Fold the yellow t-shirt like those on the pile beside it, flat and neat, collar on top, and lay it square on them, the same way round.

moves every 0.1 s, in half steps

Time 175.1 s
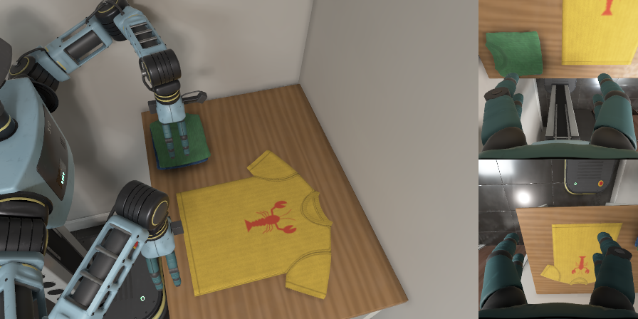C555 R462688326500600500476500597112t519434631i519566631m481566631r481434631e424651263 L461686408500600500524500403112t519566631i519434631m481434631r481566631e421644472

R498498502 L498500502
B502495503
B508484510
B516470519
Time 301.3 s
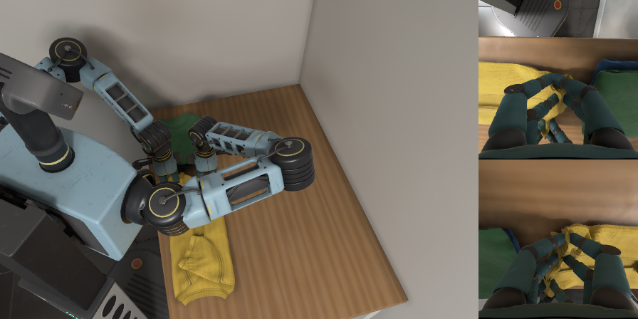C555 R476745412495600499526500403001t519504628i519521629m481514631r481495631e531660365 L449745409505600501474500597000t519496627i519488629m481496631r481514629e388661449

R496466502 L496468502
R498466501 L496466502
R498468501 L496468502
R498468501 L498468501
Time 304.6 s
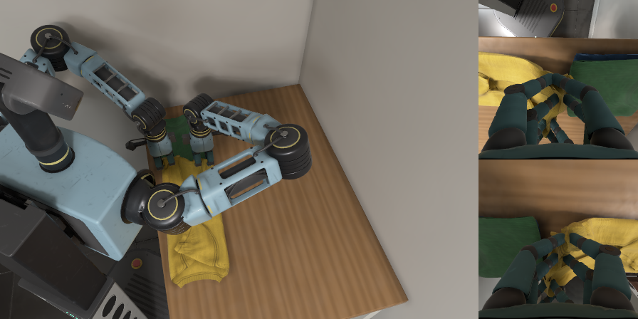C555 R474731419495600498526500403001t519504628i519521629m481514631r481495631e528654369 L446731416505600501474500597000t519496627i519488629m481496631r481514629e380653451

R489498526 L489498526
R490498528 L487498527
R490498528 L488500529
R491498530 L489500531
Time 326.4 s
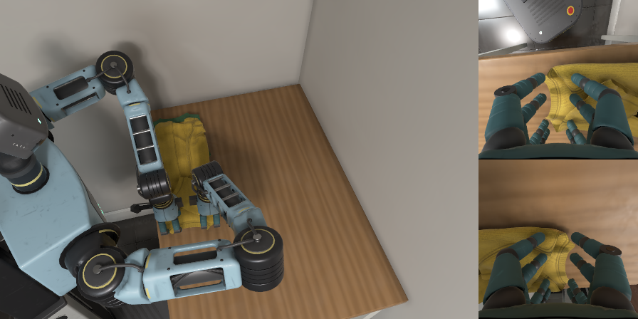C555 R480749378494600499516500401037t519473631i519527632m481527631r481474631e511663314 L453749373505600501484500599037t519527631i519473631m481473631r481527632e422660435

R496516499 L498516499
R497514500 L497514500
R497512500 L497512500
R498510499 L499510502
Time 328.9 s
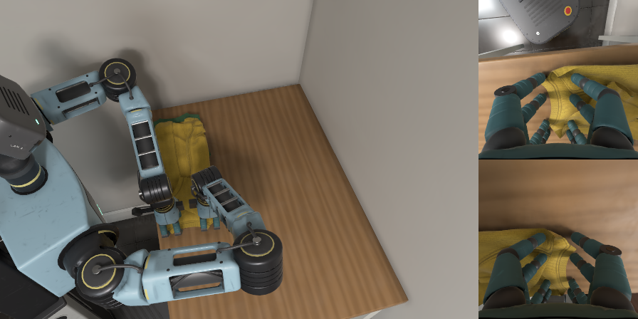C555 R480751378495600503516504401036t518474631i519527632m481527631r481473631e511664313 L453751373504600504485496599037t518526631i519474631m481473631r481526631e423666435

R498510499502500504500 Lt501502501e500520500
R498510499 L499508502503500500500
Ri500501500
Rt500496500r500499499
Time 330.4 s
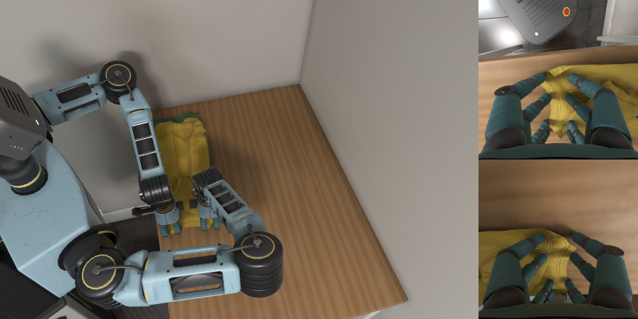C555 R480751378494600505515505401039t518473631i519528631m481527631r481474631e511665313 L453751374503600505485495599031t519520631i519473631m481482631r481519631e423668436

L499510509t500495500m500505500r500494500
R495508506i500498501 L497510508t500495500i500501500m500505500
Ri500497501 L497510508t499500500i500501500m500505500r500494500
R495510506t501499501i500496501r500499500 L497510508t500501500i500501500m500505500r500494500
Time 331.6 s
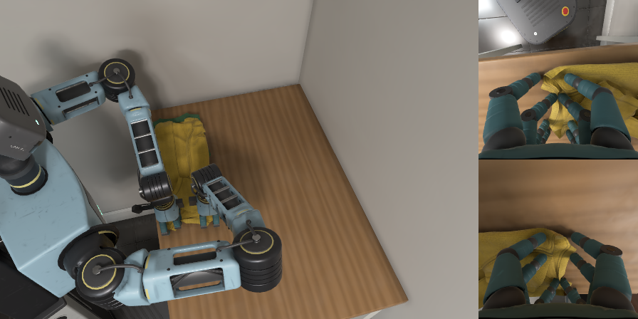C555 R479751380494600504515505401035t519475631i519526631m481527631r481473630e511665315 L453751376503600505485495599033t519516630i519467631m481491633r481507633e421668437

Rt500497501r500500501 Lt500470482i500551474m500546459r500455458
Rt500496501i500496500 Lt500468478i500550465m500550447r500450446
Ri500498500 Lt500476483i500537472m500551446r500449445
Ri500499500
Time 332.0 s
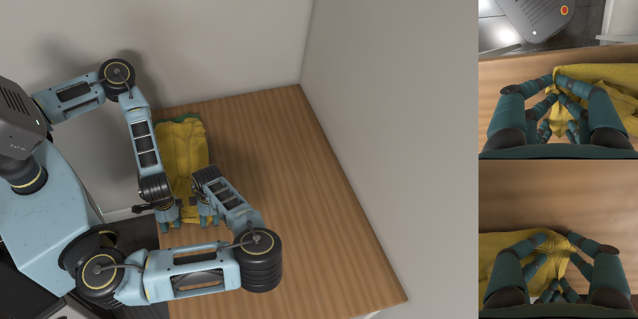C555 R479751380494600505515506401031t519475631i519522631m481527631r481474631e511665315 L453752376504600506485494599000t519503625i519487627m481492632r481507633e422668437

Rt499495501i500501500 Lt500477484
Ri500502500
Ri500503501
Rt500495501i500503501
Ri500504501
Ri500505501
hold
R497506500i500506501r500499500
Rt500497501i500507501
hold
Rt500498501i500507502
Ri500507502
hold
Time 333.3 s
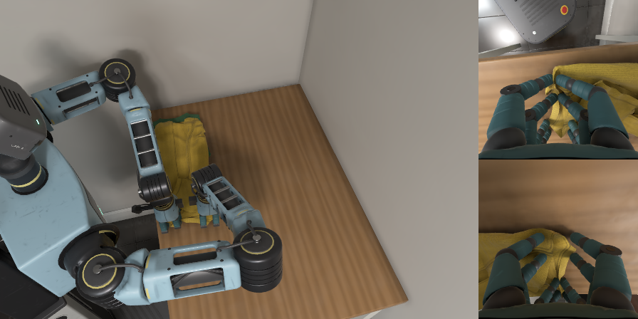C555 R479751381494600505516506401037t518472631i519525631m481527631r481473631e511665315 L453752376504600506485494599000t519503625i519487627m481492632r481507633e422667437

Rt501499501
Ri500507501
hold
Rt500499500
hold
Ri500506501
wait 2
Rt500497500i500509501m500502500r500498500
hold
R498506499
Ri500509501
Ri500509501
Ri500509501
hold
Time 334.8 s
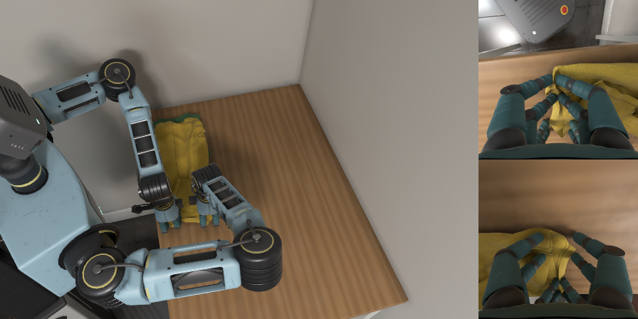C555 R479751381494600505516505401043t519471631i519530631m481528631r481472631e511665315 L453752376504600506485494599000t519503625i519487627m481492632r481507633e422667437

hold
Rt500504500i500498501m500495500r500505500
Rt500505500i500496500
Rm500495500r500505500
Rt500505500i500495500m500495500r500505500
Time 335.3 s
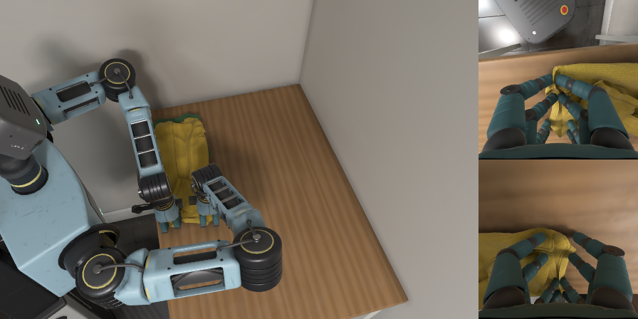C555 R479751381494600504516505401039t519474631i519529631m481524631r481476631e511665315 L453752376504600506485494599000t519503625i519487627m481492632r481507633e422667437

Rt500505500m500495500r500505500
Rt500505500i500499500m500495500r500505500
Rt500505500i500501500m500495500r500505500
Rt500505500m500495500r500505500
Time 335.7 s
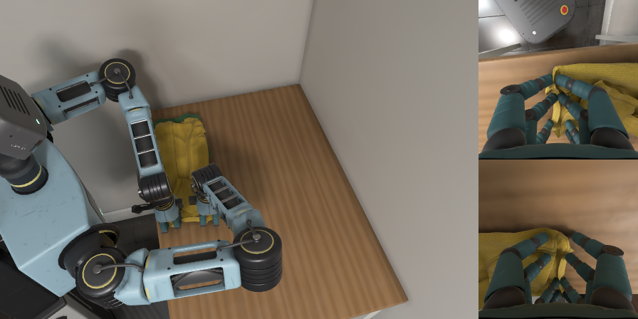C555 R479751381494600505516506401033t519479631i519528631m481519631r481481631e511665315 L453752376504600506485494599000t519503625i519487627m481492632r481507633e422667437

Rt500505500m500495500r500505500
Rt500505500m500495500r500505500
R500506497t500505500m500495500r500506500
Rt500505500m500495500r500506500
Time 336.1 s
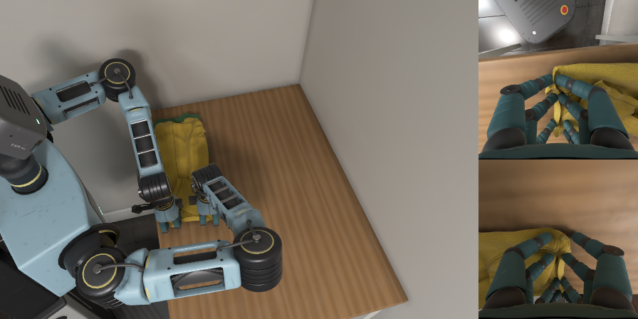C555 R479751381494600505516506401029t519483631i519528631m481514631r481486631e511665315 L453752376504600506485494599000t519503625i519487627m481492632r481507633e422667437

Rt499500500m500494500r500506500
Rt500499500r500506499
Rm500494499r500506499
Rm500494499r500507499
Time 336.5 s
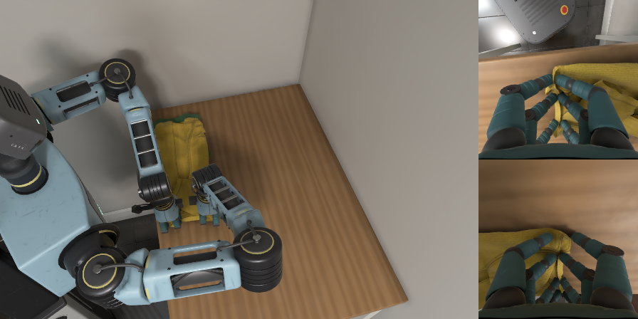C555 R479751381494600505516506401028t519484631i519528631m481509631r481490631e511665315 L453752376504600506485494599000t519503625i519487627m481492632r481507633e422667437

Rm500494500
Rm500495500r500506500
Rm500494499r500504499
Rt500502500i500495500m500492497r500507497
Rt500517493i500471490m500471482r500529482
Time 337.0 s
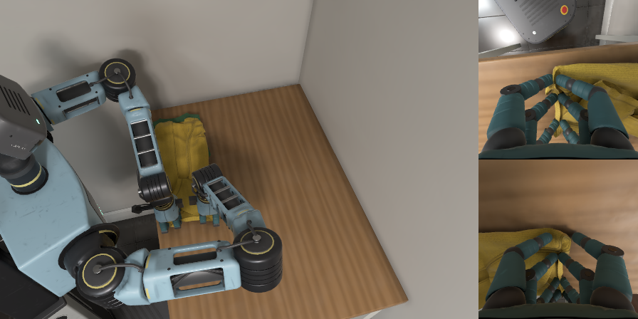C555 R479751381493600505516506401028t519484631i519528631m481507632r481491632e511665315 L453752376504600506485494599000t519503625i519487627m481492632r481507633e422667437

Rt500530483i500453474m500456461r500544462
Rt500533477i500451463m500451447r500550448
R498504499t500525482i500463470m500450447r500550448
Rm500451447
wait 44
R498500499 L498504503
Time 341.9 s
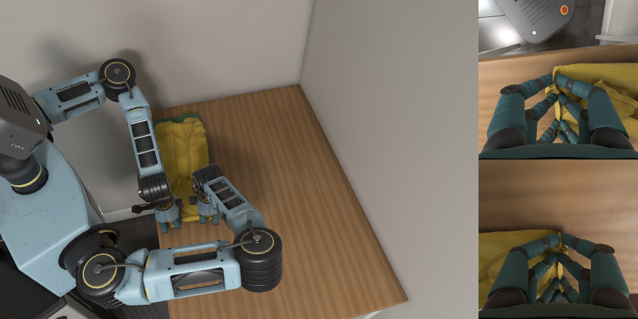C555 R479751381493600505515506401000t519495626i519511627m481505632r481492632e511665315 L453752376504600506485494599000t519503625i519487627m481492632r481507633e422667437

R497498500 L498500506
R499494502 L498494506
R498488503501498498500 L498490506500498500500
R496484505 L496484505
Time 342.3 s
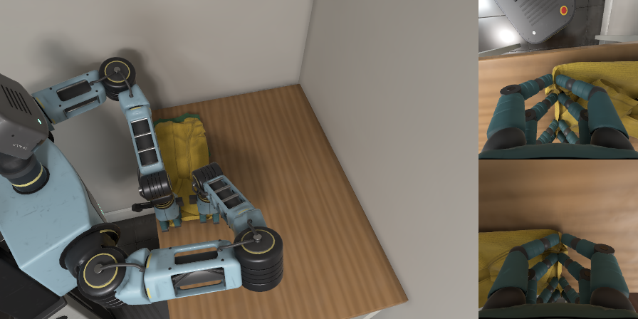C555 R479751381493600504516506401000t519495626i519511627m481505632r481492632e511665315 L453751377504600506485494599000t519503625i519487627m481492632r481507633e421667437

R495480506 L496480505502498501500
R497478508 L495476506
R496476509 L496476509
R496474512502498501500 L497474510
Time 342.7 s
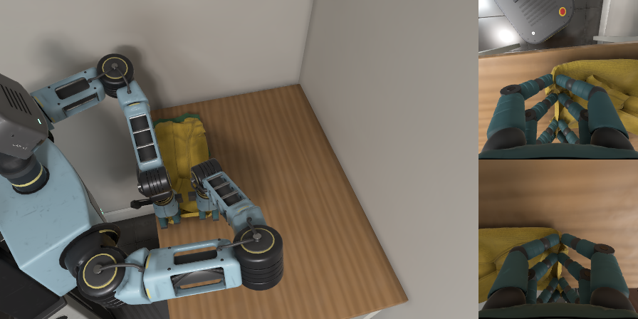C555 R479747382493600505516506402000t519495626i519511627m481505632r481492632e511663315 L453747378503600507484494598000t519503625i519487627m481492632r481507633e420665438

R496474512 L497472510500498500500
R495472514502498501500 L496470512503498500500
R497470515 L495468514
R495468516503498500500 L495468516503498500500
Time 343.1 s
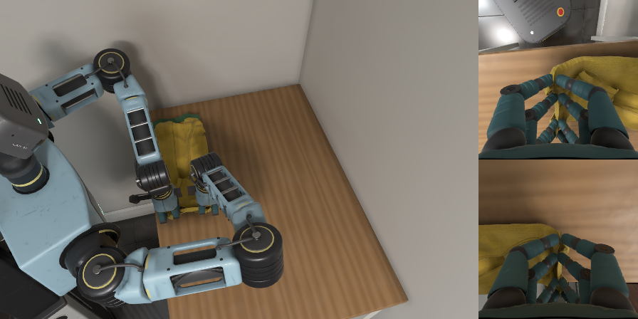C555 R479743384493600506517507402000t519495626i519511627m481505632r481492632e511662316 L452743380503600508483493598000t519503625i519487627m481492632r481507633e419662440

R496466519 L495466516502498501500
R495466521503498500500 L495466516502498501500
R495464521 L496464519502498501500
R494464523502498501500 L495464521503498500500
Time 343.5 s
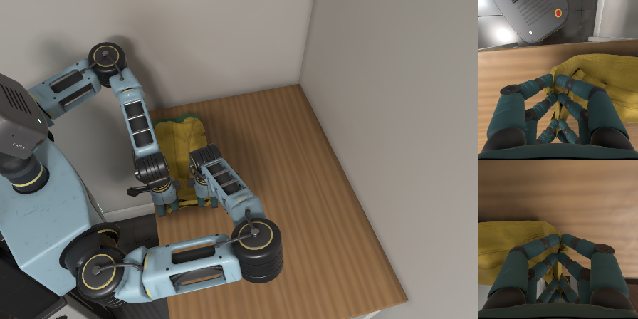C555 R478738388493600507518508402000t519495626i519511627m481505632r481492632e511660317 L452737383503600509482492598000t519503625i519487627m481492632r481507633e417659442

R494464523502498501500e494484518 L495466521503498500500
R495466524503498500500e494484518 L494466523
R495466524503498500500e495482514 L494468523502498501500
R494468523 L495468521502498501500
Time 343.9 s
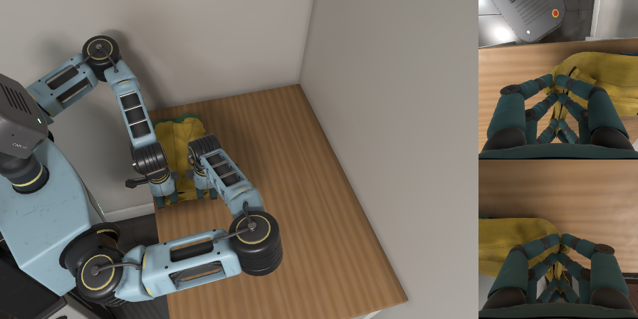C555 R478731392493599508519509402000t519495626i519511627m481505632r481492632e510657319 L451731387503599510481491598000t519503625i519487627m481492632r481507633e414656445

R494470523502498501500 L495470521
R495472521 L496472519502498501500
R495474521502498501500 L494474518
R495476516 L495478516
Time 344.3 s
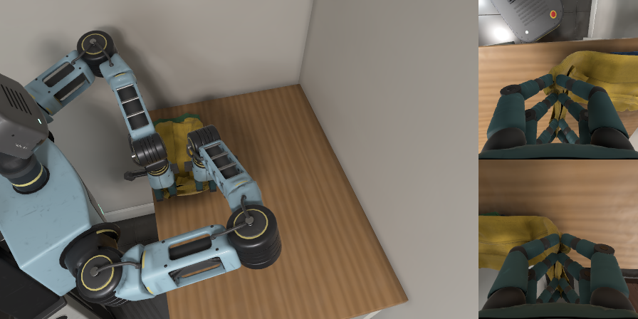C555 R477727396492599508520510403000t519495626i519511627m481505632r481492632e509655321 L451727390502599510480490597000t519503625i519487627m481492632r481507633e411654447

R497480515 L497480515503498500500
R496486509
hold
R499496502501500498500
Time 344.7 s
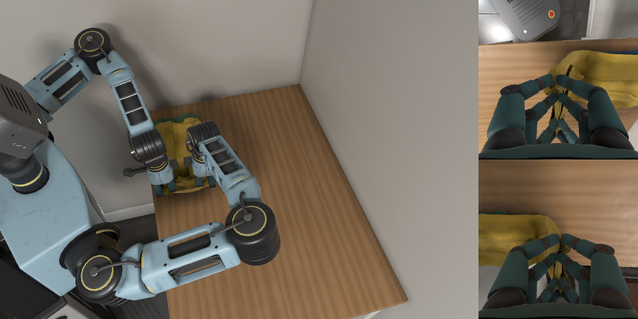C555 R477725397492599509520510403000t519495626i519511627m481505632r481492632e509654323 L451725392502599511479489597000t519503625i519487627m481492632r481507633e409653448

hold
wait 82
L497498500
R498494503 L498494503
R497490508 L497490508
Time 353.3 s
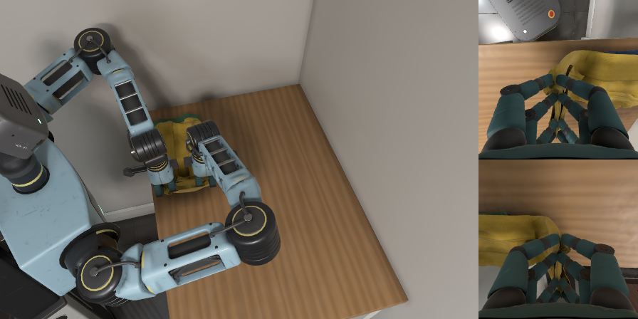C555 R477725397492599509520510403000t519495626i519511627m481505632r481492632e509654323 L451725392502599512479489597000t519503625i519487627m481492632r481507633e409653448

R496486512500498500500 L497486510
R495482514 L495482514
R494478518 L495478516
R494476518 L494476518500498500500
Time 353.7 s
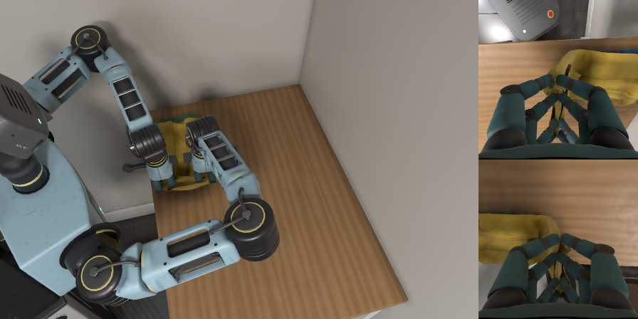C555 R476722400492599509521510403000t519495626i519511627m481505632r481492632e508653325 L450722394502599511479489597000t519503625i519487627m481492632r481507633e407652449

R495474521500498500500 L495474521
R494472523 L495472521500498500500
R495470524 L496470522500498500500
R494470525 L496470522500498500500
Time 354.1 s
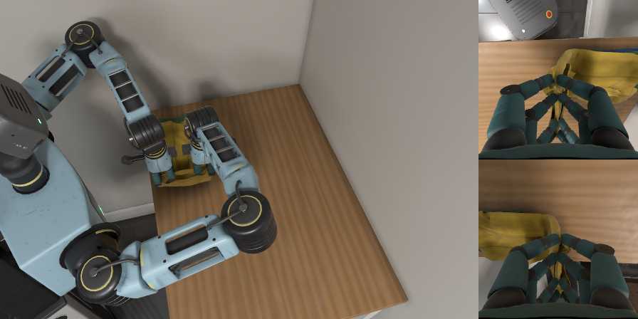C555 R476718403492599509522510403000t519495626i519511627m481505632r481492632e507652328 L450718397502599511478490597000t519503625i519487627m481492632r481507633e404650451

R497470525501498498500 L495470524
R495470524 L495472524
R495470524 L495472521500498500500
R494472523500498500500 L496474519
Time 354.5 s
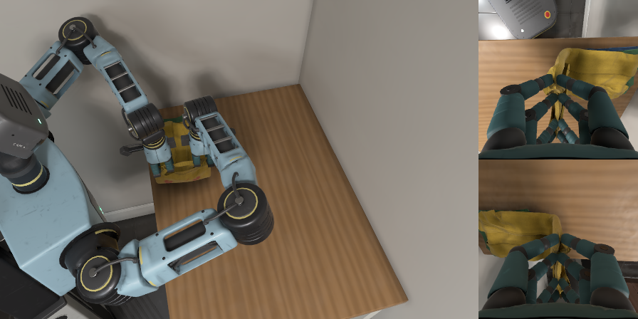C555 R476714407492599509523510403000t519495626i519511627m481505632r481492632e505650331 L449714401502599511478490597000t519503625i519487627m481492632r481507633e400648453

R496476519 L496474519
R497478518 L497478518
R497480515 L497480515502498501500
R496482512 L497484510
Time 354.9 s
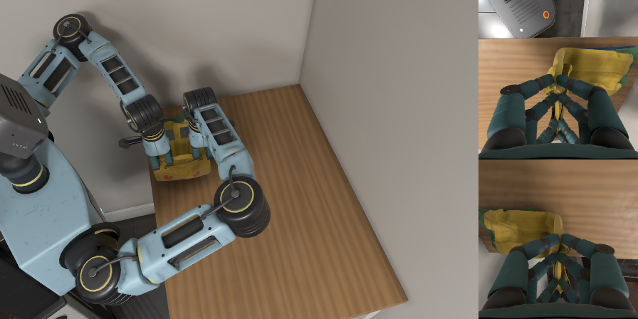C555 R475710411492599508523510403000t519495626i519511627m481505632r481492632e504649334 L449710404502599511477490597000t519503625i519487627m481492632r481507633e397647454

R497488508 L498488506
hold
hold
hold
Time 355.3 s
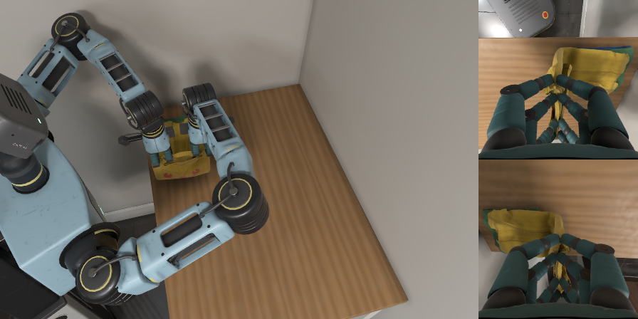C555 R475708412492599508523510403000t519495626i519511627m481505632r481492632e503649335 L449708405502599511476489597000t519503625i519487627m481492632r481507633e396647455

hold
hold
hold
R500500497
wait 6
R500498497
hold
R499498494 L500500497 B501500502
R500498493 L499500494500502497500 B501499504
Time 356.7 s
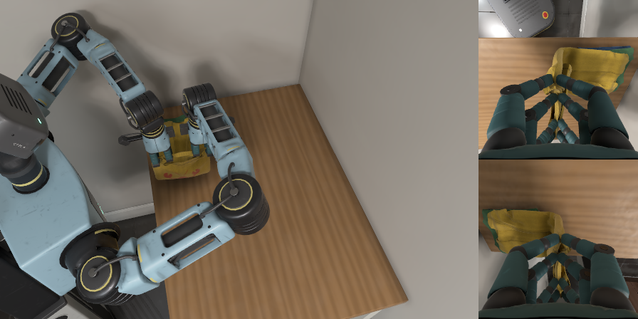C555 R475708412492599509524510403000t519495626i519511627m481505632r481492632e503649335 L449708406502599512476489596000t519503625i519487627m481492632r481507633e396647455

R503500490500502500500 L500500493 B501499506
R503500485500504500500 L503498490500504500500 B502499508
R503498482 L502498487500506500500 B502499510
R504498481500506500500 L504500485500506500500 B503499512
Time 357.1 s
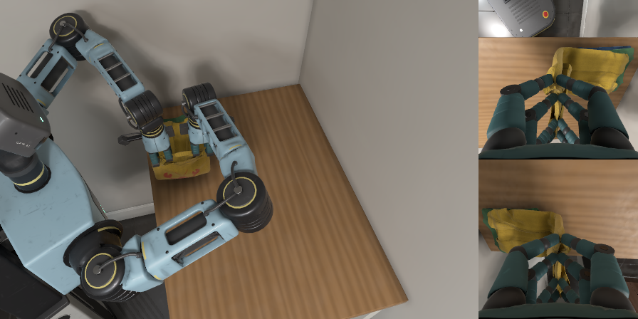C555 R475708412492599508525510404000t519495626i519511627m481505632r481492632e505649335 L449708406502599511476489596000t519503625i519487627m481492632r481507633e395647454

R507500478500506500500 L505500484500506500500 B503499513
R507500475500508500500 L506500482500506500500 B504498515
R510500472500508500500 L508498481500508500500 B504498516
R510498469500508500500 L509498476500510500500 B504498518
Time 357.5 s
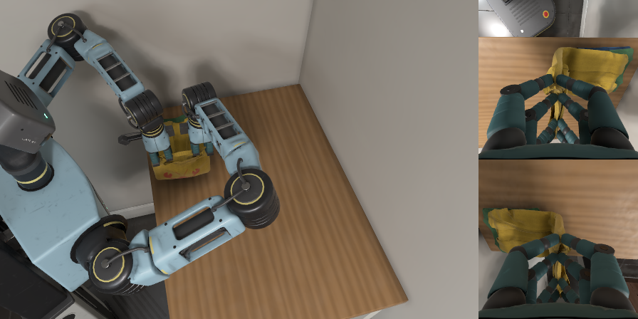C555 R475708412492599509525510404000t519495626i519511627m481505632r481492632e508649337 L449708406502599511475489596000t519503625i519487627m481492632r481507633e394647454

R510498466500510500500 L508498475500510500500 B504498519
R509498465500510500500 L507500474500510500500 B505497520
R511498464500512500500 L508500473500510500500 B505497521
R512500463500512500500e511492464 L510500471500512500500 B505498522
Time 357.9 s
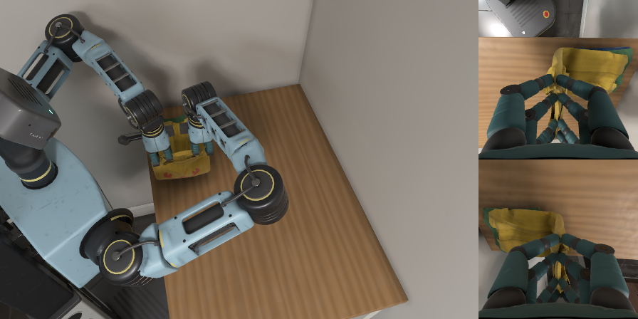C555 R475708413492599509525511404000t519495626i519511627m481505632r481492632e513648339 L449708406502599512475489596000t519503625i519487627m481492632r481507633e393646453

R513500460500512500500 L510498471500512500500 B505498523
R512498459500512500500 L508498472499512499500 B506497524
R511498458499512499500 L510500470499512499500 B506497524
R514500456499512499500 L511500468500514500500 B506497524
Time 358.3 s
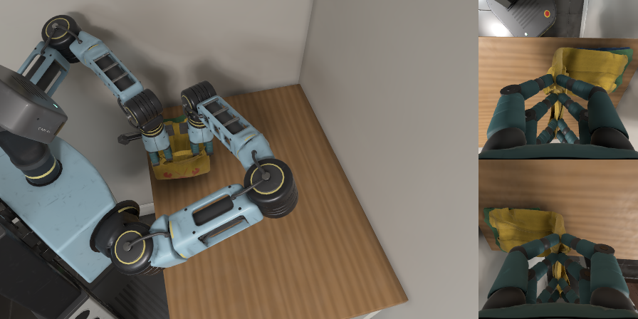C555 R475708413492599509525511404000t519495626i519511627m481505632r481492632e518647342 L449708406502599511474490596000t519503625i519487627m481492632r481507633e392646451

R514500457500512500500 L511500468500514500500 B505497525
R512498457500512500500 L509498468500514500500 B505497525
R513498457500512500500 L510498468500512500500 B506497525
R511498457497512500500 L509498470500512500500 B506497524
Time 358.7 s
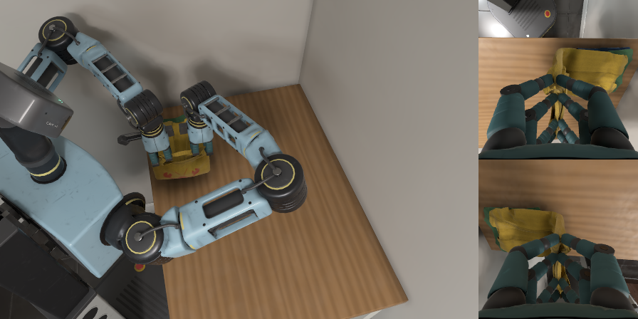C555 R474708413492599509526511404000t519495626i519511627m481505632r481492632e522648345 L448708406502599511475489596000t519503625i519487627m481492632r481507633e390646450

R513500459498512501500 L510500471500512500500 B506498524
R512500460498512501500 L511500471499512498500 B505498523
R511498462500512500500 L509500471499512498500 B505497523
R511498460499512498500 L507498473499512498500 B505497522
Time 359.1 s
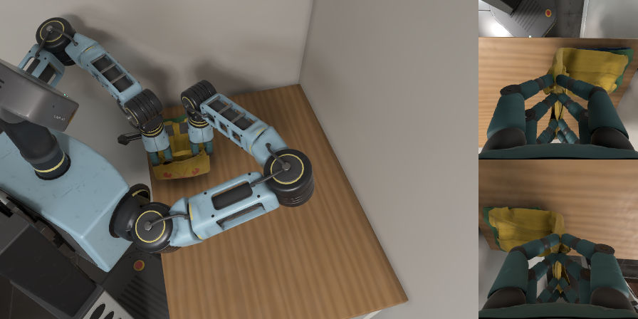C555 R474708413492599509526511404000t519495626i519511627m481505632r481492632e527648348 L448708406502599511474490596000t519503625i519487627m481492632r481507633e389646448

R512498460499512498500 L508498473500512500500 B505498521
R510500465500510500500 L508500476500510500500 B505498519
R508500469500510500500 L507500477500510500500 B504498518
R507500470500510500500 L507500477500508500500 B504498517
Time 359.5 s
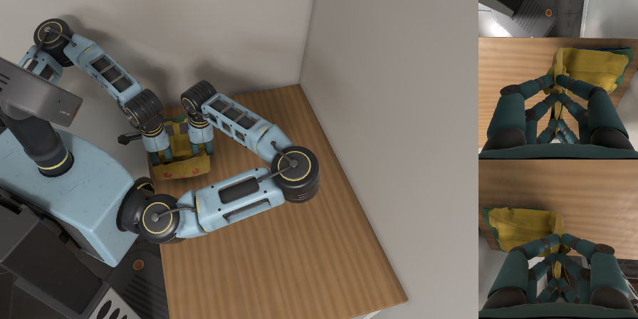C555 R475708413492599509525511404000t519495626i519511627m481505632r481492632e530649351 L449708406502599511475490596000t519503625i519487627m481492632r481507633e388646447

R508498472500508500500 L505498478502508499500 B504498516
R506498475500508500500 L505498481502508499500 B504498514
R506498478499506498500 L504498484500508500500 B503498512
R504500479499506498500 L503500485500506500500 B502499511
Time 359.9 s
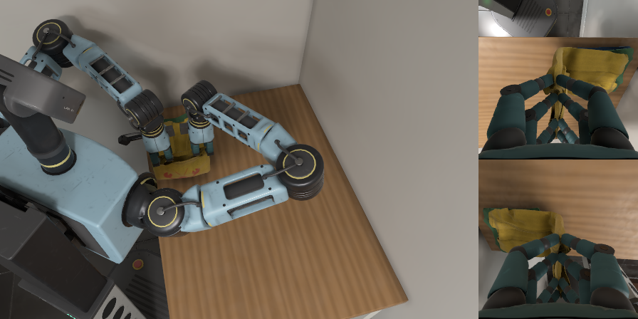C555 R475708413492599509525511404000t519495626i519511627m481505632r481492632e532650353 L449708406502599511475489596000t519503625i519487627m481492632r481507633e388646446

R504498482 L502500487500504500500 B502499509
R501498486500504500500 L499500489500504500500 B501499507
R502498490 L501498493 B501499505
R501500493
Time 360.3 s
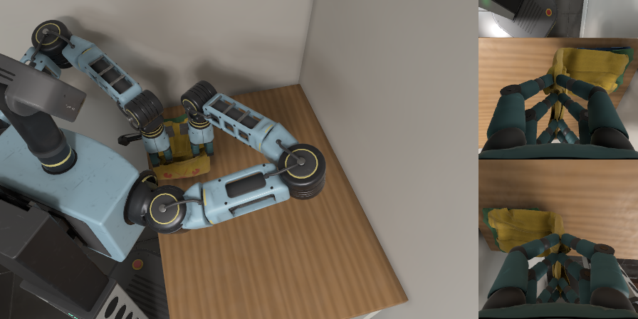C555 R475708412492599509525511404000t519495626i519511627m481505632r481492632e534651354 L449708406502599511475489596000t519503625i519487627m481492632r481507633e387646445

L498498496 B501500501
hold
hold
R496498497
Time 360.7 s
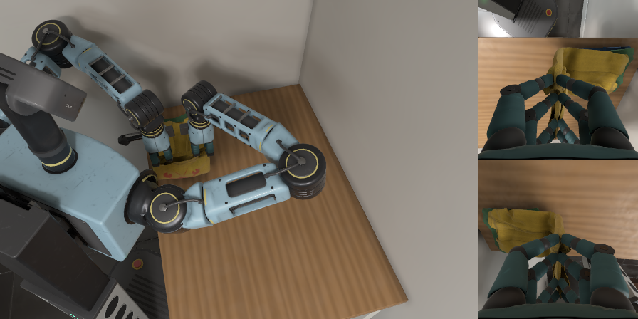C555 R475708412492599509525510404000t519495626i519511627m481505632r481492632e534651354 L449708406502599511475490596000t519503625i519487627m481492632r481507633e387646446

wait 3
L497500499
hold
hold
R496494505 L496494505
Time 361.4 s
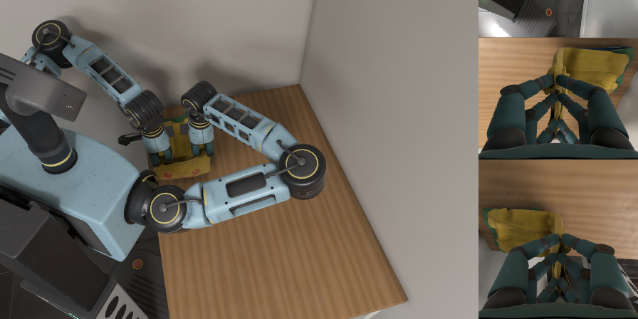C555 R475708412492599509525510404000t519495626i519511627m481505632r481492632e534651354 L449708406502599511475489596000t519503625i519487627m481492632r481507633e387646446

R495488512 L495488512
R492484520 L494484519499500498500
R491482522497498499500 L491482522497498499500
R491480527 L490482525
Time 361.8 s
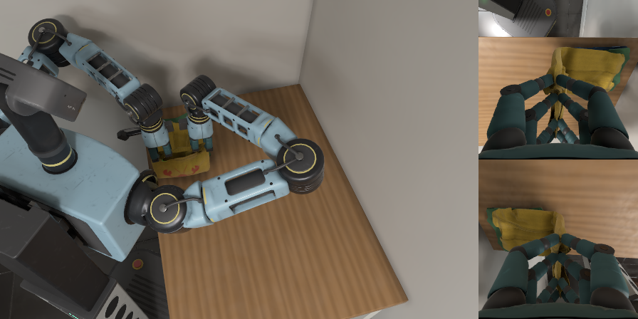C555 R474706415492599508525510404000t519495626i519511627m481505632r481492632e533650357 L448706409502599510475490596000t519503625i519487627m481492632r481507633e385645446

R490480528 L491480527
R491480531499500498500 L492480529497500499500
R490482532497500499500 L491482531
R489484535 L490484532497498499500
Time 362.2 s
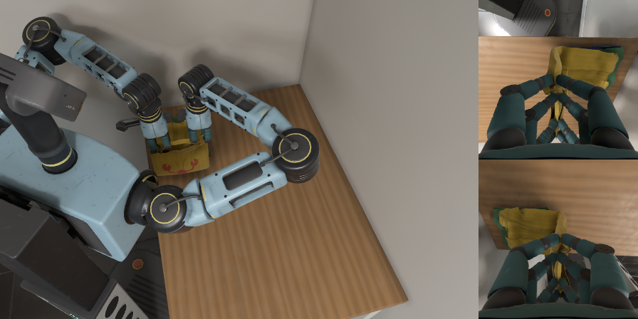C555 R473703420493600506526508404000t519495626i519511627m481505632r481492632e531648362 L447703413502600509475492596000t519503625i519487627m481492632r481507633e381645448

R488486538497498499500 L487486536497498499500
R489488539 L488488538
R487490540497498499500 L488490538496498497500
R487492540 L487492540
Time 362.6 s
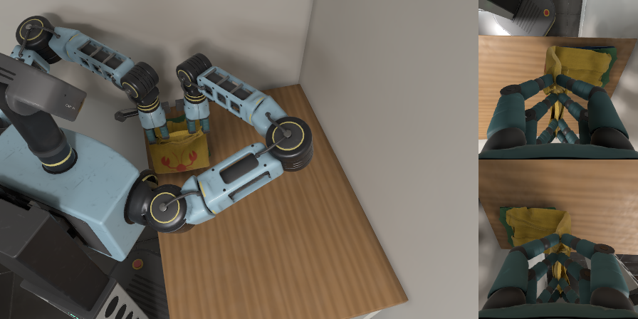C555 R472701427493600504526506404000t519495626i519511627m481505632r481492632e528646368 L446701420503600507474494596000t519503625i519487627m481492632r481507633e376646450

R486494543496500497500 L487496540
R486500543 L486502543497500499500
R487506545496498497500 L486506543497500499500
R487514545 L486514543497500499500
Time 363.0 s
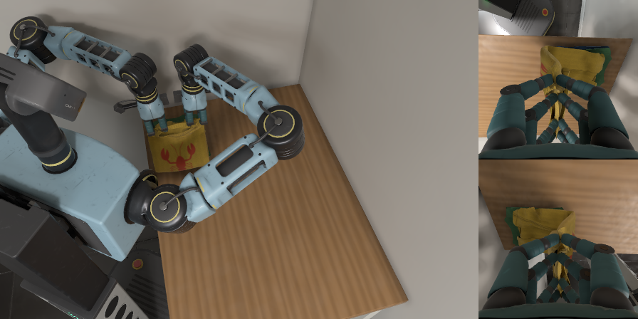C555 R470702434494600502527504404000t519495626i519511627m481505632r481492632e524646375 L444702427504600505473496596000t519503625i519487627m481492632r481507633e371647451

R487520545497500499500 L487518545497498499500
R486524543497500499500 L486524543496498497500
R486528543 L486528543
R485530541497498499500 L485530541497500499500
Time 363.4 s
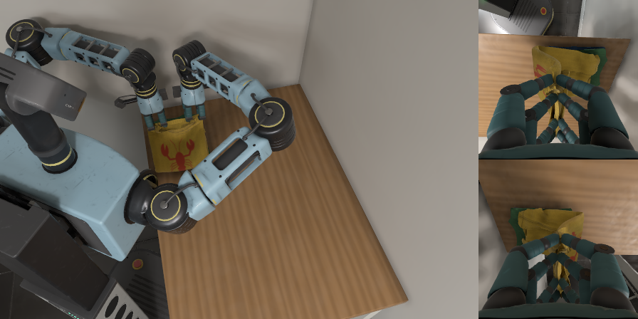C555 R468706441494600500527501404000t519495626i519511627m481505632r481492632e520647381 L442706434505600503472498596000t519503625i519487627m481492632r481507633e366651453

R487530540 L487530540496500500500
R488530538497500499500 L489530539
R488528538499500498500e469508536 L488530538497498499500
R489528535497500499500 L489528535497500499500
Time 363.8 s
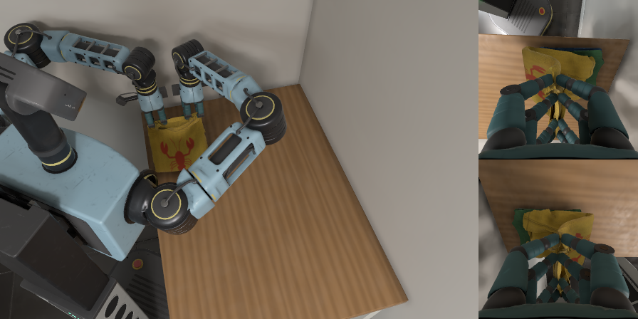C555 R466711448495600498528499404000t519495626i519511627m481505632r481492632e516649387 L440711441505600501472500596000t519503625i519487627m481492632r481507633e363654454

R488526533 L487526531496500497500
R489528531497500499500 L489528531
R490528528 L491528530497498499500
R491528527499500498500 L491528527497498499500
